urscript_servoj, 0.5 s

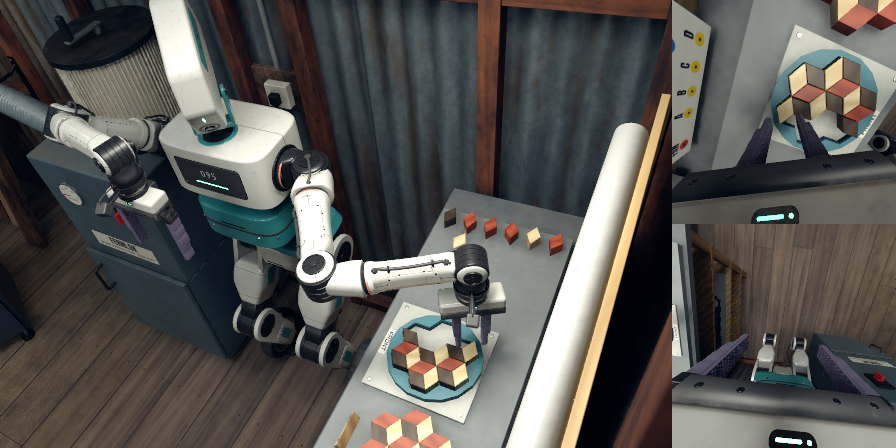R joints 134 3 -95 76 -47 98 -106, 370 42 1174, 0 0 -100, 0 -100 0, 128. L joints 88 29 83 86 -88 -98 95, 206 688 938, 0 0 -100, 49 -87 0, 44. Torso joints 339. Base. Camera 877 923 2073, -55 -43 -71, -47 87 -16
servoj([2.3385, 0.0544, -1.6620, 1.3278, -0.8144, 1.7091, -1.8491]) # right
rq_move(0) # right
servoj([1.5398, 0.5075, 1.4495, 1.4945, -1.5343, -1.7053, 1.6607]) # left
rq_move(167) # left
set_torso([0.339])
set_base([0.000, 0.000, 0.0000])

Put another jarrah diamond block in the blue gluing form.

servoj([1.5524, 0.6175, 1.4461, 1.7167, -1.5761, -1.7058, 1.3073]) # left
rq_move(164) # left
